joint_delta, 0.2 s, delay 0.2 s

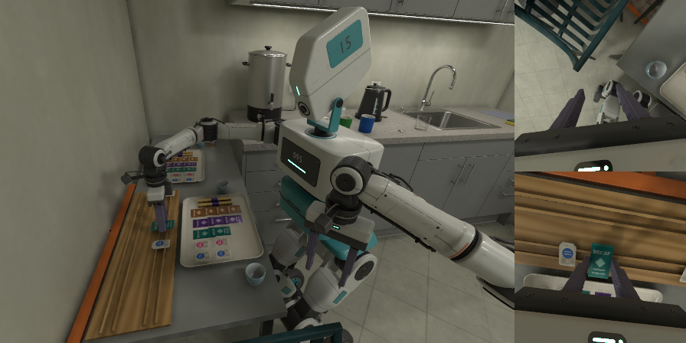R joints 91 27 -89 71 -90 91 -122, 566 -173 45, 0 0 -100, -24 -97 0, 46. L joints 123 81 -90 137 -62 107 -89, 263 308 167, 0 0 -100, 51 -86 0, 70. Torso joints 226. Base. Camera 616 592 650, -42 -77 -48, -89 46 5

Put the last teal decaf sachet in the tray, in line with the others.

R504500502500503505500497 B500500500
